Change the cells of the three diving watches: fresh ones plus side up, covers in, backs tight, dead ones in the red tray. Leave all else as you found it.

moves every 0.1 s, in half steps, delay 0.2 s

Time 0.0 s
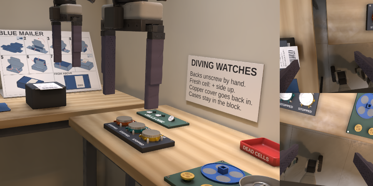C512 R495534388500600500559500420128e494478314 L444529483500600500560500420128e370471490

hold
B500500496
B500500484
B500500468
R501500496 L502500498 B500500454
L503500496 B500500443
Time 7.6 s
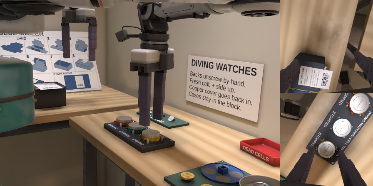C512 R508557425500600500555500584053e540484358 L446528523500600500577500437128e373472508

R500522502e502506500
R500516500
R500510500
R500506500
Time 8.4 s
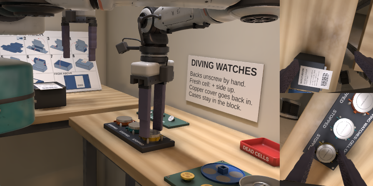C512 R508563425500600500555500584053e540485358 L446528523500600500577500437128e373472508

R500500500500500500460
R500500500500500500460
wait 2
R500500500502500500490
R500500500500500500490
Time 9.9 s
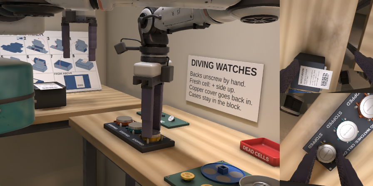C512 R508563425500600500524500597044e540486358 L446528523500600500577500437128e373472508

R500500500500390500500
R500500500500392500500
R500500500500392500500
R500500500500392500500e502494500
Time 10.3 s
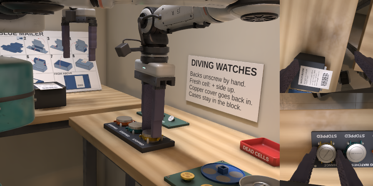C512 R508563425500600500444500583044e540485358 L446528523500600500577500437128e373472509

R500500500500392500500
R498500500500392500500
R498500500500392500500e502496500
R500500500500392500500
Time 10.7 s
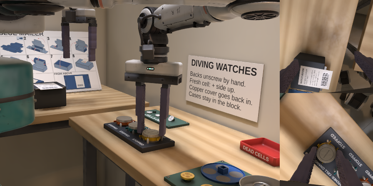C512 R508563425500600500401500516044e540484358 L446528523500600500578500437128e373472508

R500500502500392500500
R500500502500392500500
R500500500500390500500e500492502 Le500502500
R500500500500390500500
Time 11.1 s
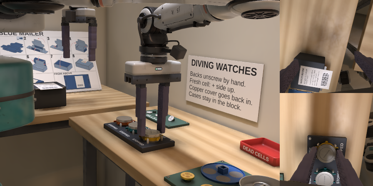C512 R508563425500600500421500438044e540484358 L446528523500600500577500437128e373471509

R500500500500392500500
R500500500500392500500
R500500500500392500500
R500500500498392500500e499494506
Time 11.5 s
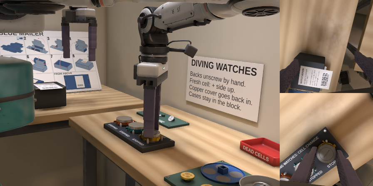C512 R508563425500600500493500400044e540483358 L446528523500600500578500437128e373472509

R500500500498392500500
R500500500500392500500
R500500500500392500500e500494502
R500500500500392500500
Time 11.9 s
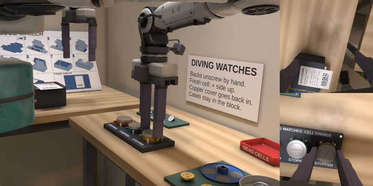C512 R508563425500600500568500427044e540483358 L446528523500600500578500437128e373472508

R500500500500392500500
R500500500500400500510
R500500500500438498507
R500500500500478498500
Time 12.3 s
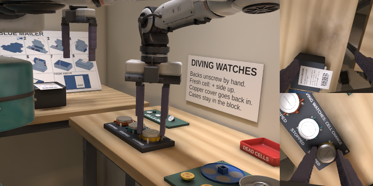C512 R508563425500600500600500498044e540482358 L446528523500600500577500437128e373472509

R500502500500496500500
hold
R500500500
R500498500500508500500
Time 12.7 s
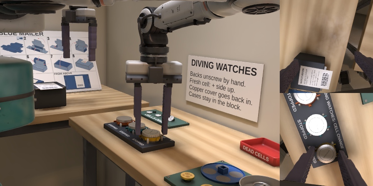C512 R508563425500600500600500508051e540482359 L446528523500600500577500437128e373472509

R500500500500542500500e500494500
R500500500500580500500
R500500500500598500500
R500500500500600500500
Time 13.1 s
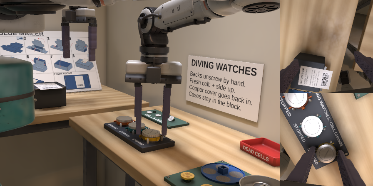C512 R508563425500600500597500476051e540482359 L446528523500600500578500437128e373472509

R500500500500600500500
R500500500500600500500e500498500
R500500500500600500500
R500500500500600500500
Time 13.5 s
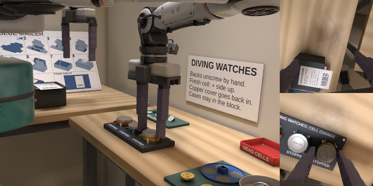C512 R508563425500600500554500416051e540482359 L446528523500600500578500437128e373472508

R500500498500600500500
R500500500502600500500e501500494
R500500500502600500500
R500500500500600500500
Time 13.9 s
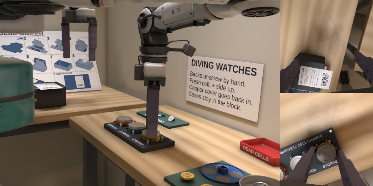C512 R508563425500600500480500402051e540483358 L446528523500600500577500437128e373471509

R500500500500600500500
R500500500500600500500e500498500 Le500502500
R500500500500600500500
R500500500500600500500
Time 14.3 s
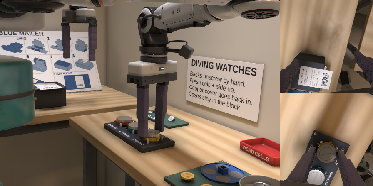C512 R508563425500600500418500443051e540483358 L446528523500600500577500437128e373471509

R500500500500600500500
R500500500500600500500e500498498 Le500502500
R500500500500600500500
R500500500500592500460
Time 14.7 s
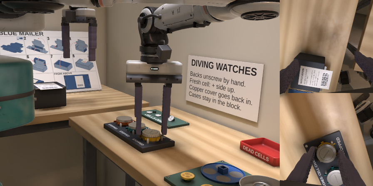C512 R508563425500600500401500516051e540484358 L446528523500600500577500437128e373472509

R500500500500558500460
R500500500500520498460
hold
R500500500500500500490
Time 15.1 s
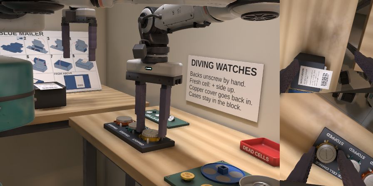C512 R508563425500600500418500557044e540484358 L446528523500600500578500437128e373472509

R500500500500500502490
R500500500500500500490
hold
hold
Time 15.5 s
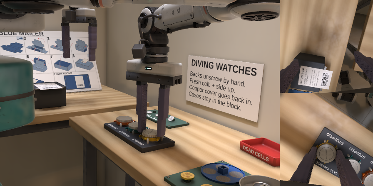C512 R508563425500600500418500557044e540484358 L446528523500600500577500437128e373472509

hold
hold
R500500500500456500500
R500500500500414500500
R500500498500400500500e500494500
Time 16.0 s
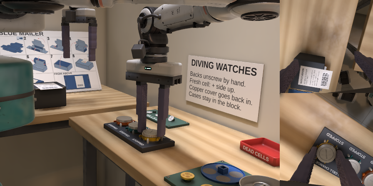C512 R508563425500600500411500546044e540484358 L446528523500600500577500437128e373472509

R500500498500400500500
R500500498500400500500
R500500498498400500500
R500500498498400500500e499494504 Le500502500
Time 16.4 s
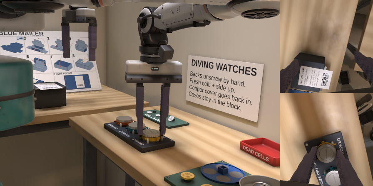C512 R508563425500600501404500471044e540484358 L446528523500600500578500437128e373472509

R500500498498400500500
R500500498500400500500
R500502498500400500500
R500502498498400500500e500492502
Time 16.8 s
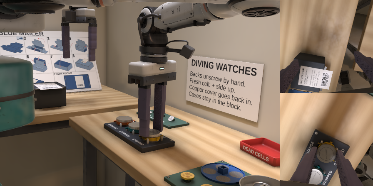C512 R508563425500600501450501413044e540483358 L446528523500600500578500437128e373472509

R500502498498400500500
R500502498498400500500
R500502498498400500500
R500502498500400500500
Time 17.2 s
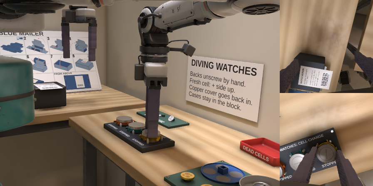C512 R508563425500600500524500403044e540482358 L446528523500600500578500437128e373472509

R500502498500400500500e500494502 Le500502500
R500502498498398498500
R500502498498398498500
R500502498500400500500
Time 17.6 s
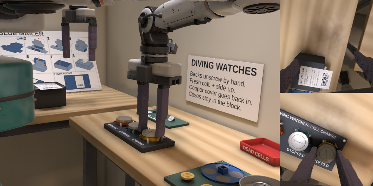C512 R508563425500600500585500447044e540482358 L446528523500600500577500437128e373472509

R500502498500408500510
R500502498498442500507
hold
hold
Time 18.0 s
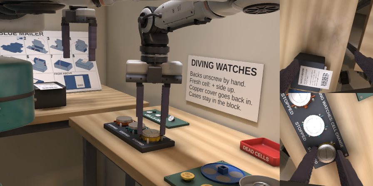C512 R508563425500600500600500507044e540482358 L446528523500600500577500437128e373472509

R500502500500500500500
hold
R500498502500508498500
R500498500500542498500e500494502
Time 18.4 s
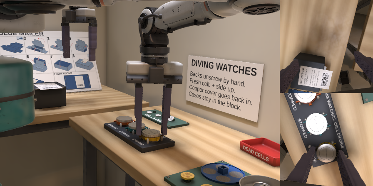C512 R508563425500600500600500509051e540482358 L446528523500600500577500437128e373472509

R500500500500580500500
R500500502502596500500
R500500500502600500500
R500500500500600500500e500500502
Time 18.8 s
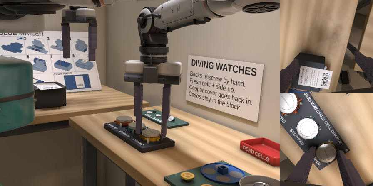C512 R508563425500600500591500459051e540482358 L446528523500600500577500437128e373472509

R500500500500600502500
R500500500500600500500
R500500500500600500500e500498502
R500500500500600500500
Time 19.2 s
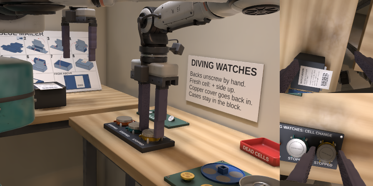C512 R508563425500600500538500407051e540483358 L446528523500600500577500437128e373472509

R500500500500600500500
R500500500502600500500
R500500500502600500500
R500500500500598500500e498500500
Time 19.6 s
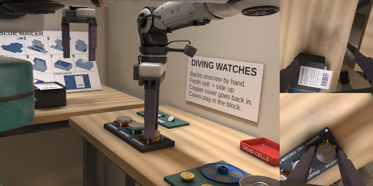C512 R508563425500600500463500407051e540483358 L446528523500600500577500437128e373472509

R502500500500598500500 Le498492498
R500500500500600500500
R500500500500600500500
R500500500500600500500e500500500
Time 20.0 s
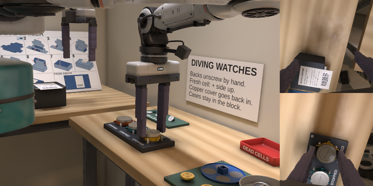C512 R508563425500600500409500458051e540484358 L446528523500600500577500437128e373471508

R500500500502600500500
R500500500502600500500
R500500500500592500460
R500500502500558500460
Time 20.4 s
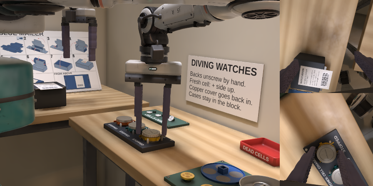C512 R508563425500600500405500532051e540484358 L446528523500600500577500437128e373471508

R500500500500520500460
hold
R500500500500500500460
R500500500500500500490
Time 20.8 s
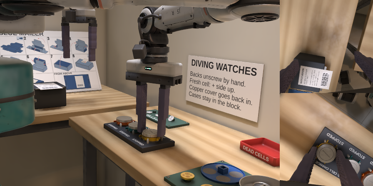C512 R508563425500600500417500556044e540485358 L446528523500600500577500437128e373471508

R500500500500500500490
R500500500500500500490
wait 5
R500500500500456500500e502492502
R500500500500414500500
R500500498500402500500
R500500498500402500500
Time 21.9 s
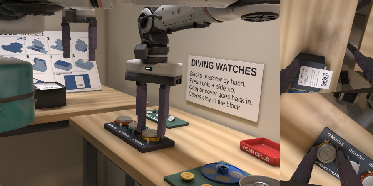C512 R508563425500600500406500535044e540484358 L446528523500600500577500437128e373471508

R500500498500400500500e502496502
R500500498498400498500
R500500498498400498500
R500500498498400500500
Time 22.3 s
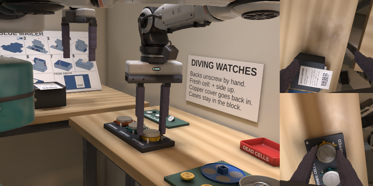C512 R508563425500600501408500462044e540483358 L446528523500600500577500437128e373471508

R500500500500400502500e500492500 Le500502500
R500500500500400500500
R500500498500400500500
R500500498498400500500
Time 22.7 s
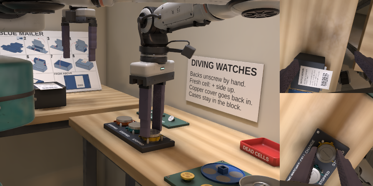C512 R508563425500600500460500409044e540483358 L446528523500600500577500437128e373471508

R500500500498400500500
R500500500500400500500e500494502
R500500500500400500500
R500500500500400498500
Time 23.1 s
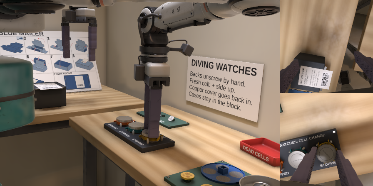C512 R508563425500600500534500406044e540482358 L446528523500600500578500437128e373471508

R500500500500400498500
R500500500500400500500
R500502500500400500500e500494502 Le500500498
R500500500500406500500
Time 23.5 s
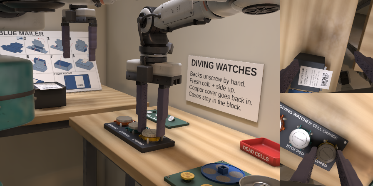C512 R508563425500600500590500456044e540482358 L446528523500600500577500437128e373471508

R500496500498442500500
R502488500
R500482500500498500500
R500480500
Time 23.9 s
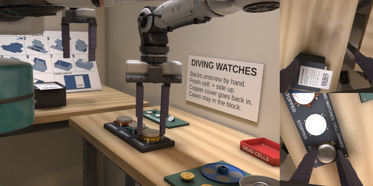C512 R508562425500600500600500508044e540481359 L446528523500600500577500437128e373471508

R500484500
R500490500500500500500
hold
hold
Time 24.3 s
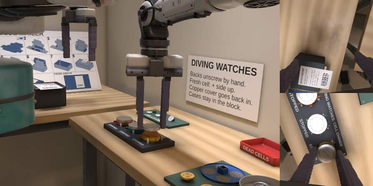C512 R508559425500600500600500508044e540480358 L446528523500600500577500437128e373471508

hold
R513496508500520500500
R528492517500544500500
R542496527500568500500
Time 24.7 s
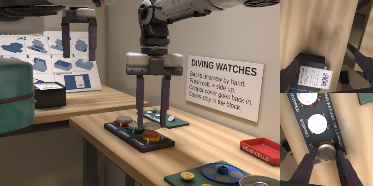C512 R509558426500600500600500502044e540480358 L446528523500600500577500437128e373471508

R555504534500586500500e500498514
R559516534500594500500e499500518 Le500508502
R551528531502590498500
R535538522502572498500
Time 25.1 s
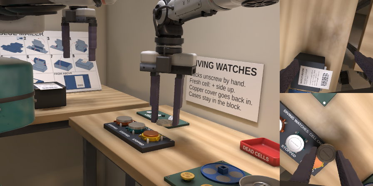C512 R520559432499600499583500444044e540480361 L446528523500600500577500437128e373471508

R520542512500552498500
R507538505500528498500
R502528502
R500518500
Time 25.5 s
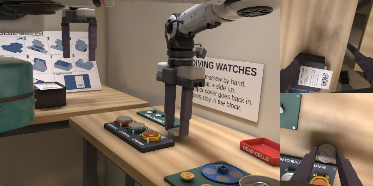C512 R526568436500600500554500416044e540483364 L446528523500600500578500437128e373472508

R500508500500500500510
R500502500500500500508
hold
hold
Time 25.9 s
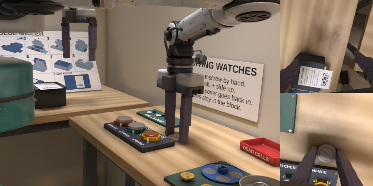C512 R526570436500600500554500416044e540485364 L446528523500600500577500437128e373472508

hold
hold
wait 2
R498476498
R493450495500500500494
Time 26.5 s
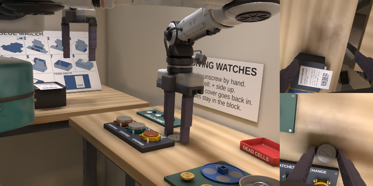C512 R526570436500600500554500416052e540485364 L446528523500600500577500437128e373472508

R467438480
R441442464
R434466458e499478480
R437492463
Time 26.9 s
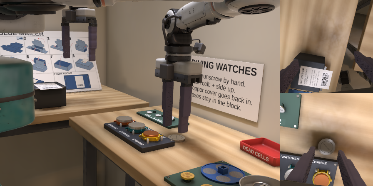C512 R521560433501600500554500416049e540480360 L446528523500600500577500437128e373472508

R454510474
R474516485
R489514492
R496510497
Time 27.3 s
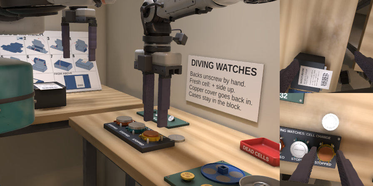C512 R509558426501600500554500416046e540479358 L446528523500600500577500437128e373472508

hold
hold
hold
R498506500
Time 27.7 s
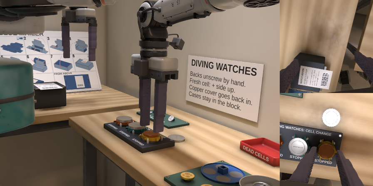C512 R508560425501600500554500416046e540480358 L446528523500600500577500437128e373472508

R498514500
R500516500
R500514500
R500510500
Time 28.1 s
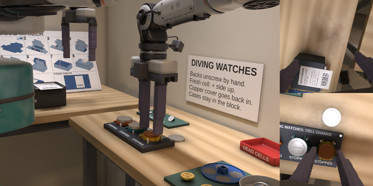C512 R508562425500600500554500416046e540481359 L446528523500600500577500437128e373472508

hold
R500502500
R500500500500500502495
R500500500
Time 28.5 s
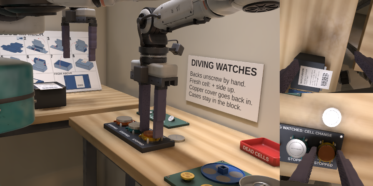C512 R508563425501600500554500416046e540481359 L446528523500600500577500437128e373472508

hold
hold
R500500500500500500495
hold
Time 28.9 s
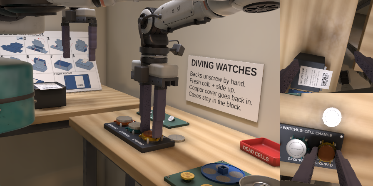C512 R508563425500600500554500416041e540481359 L446528523500600500577500437128e373472508

R500500500500500500495
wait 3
R500482498
R503464492
R520466467
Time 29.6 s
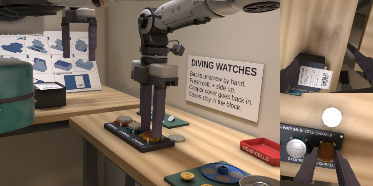C512 R508562425500600500554500416038e540481358 L446528523500600500577500437128e373472508

R538482442500500500500
R544508432
R539532438
R526546458
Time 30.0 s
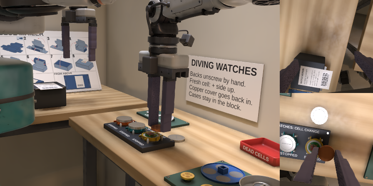C512 R515558414499600501554501416038e539481344 L446528523500600500577500437128e373472508

R514546478
R506538491
R502526498e504502503
R502514500e501496504
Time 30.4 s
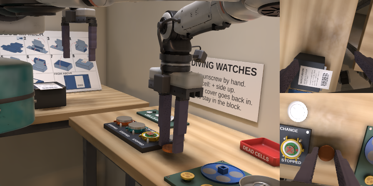C512 R519568408500600500554500416038e538484337 L446528523500600500578500437128e373472508

R500506500500500500510
R500502500500500500509
R500502500
hold
